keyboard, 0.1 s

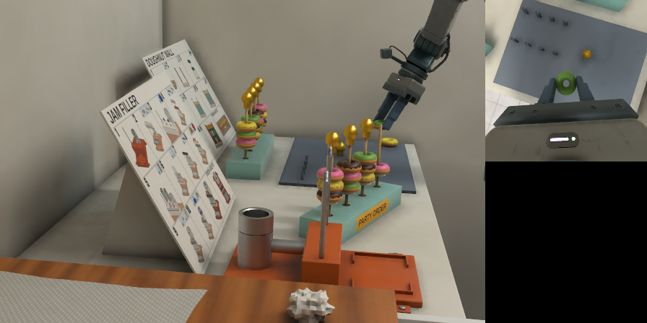R 351 378 1747, -49 87 -12, -25 -1 97, 40. Base. Camera 485, 1 27 96, 100 -2 0

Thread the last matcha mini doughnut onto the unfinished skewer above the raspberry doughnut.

> a1 r9 s23 e1 x1
